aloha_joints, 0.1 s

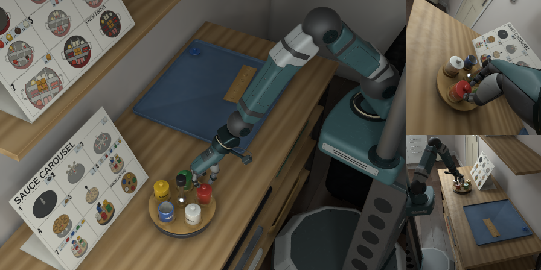R joints -56 37 113 -7 -1, 358 471 121, 1 -1 -100, 55 84 0, 13, tips 15 26 125, 15 65 126, 6 44 64. Torso joints 666. Base. Camera -294 1330 1473, 42 -55 -73, -79 -61 0
[-0.980, 0.645, 1.973, -0.122, -0.012, 0.14, 0.015, 0.026, 0.125, 0.015, 0.065, 0.126, 0.006, 0.044, 0.064, 0.666, 0.000, 0.000, 0.000]

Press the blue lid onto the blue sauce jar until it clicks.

[-0.914, 0.604, 2.025, -0.138, -0.074, 0.25, 0.015, 0.020, 0.124, 0.015, 0.074, 0.126, 0.006, 0.043, 0.072, 0.666, 0.000, 0.000, 0.000]
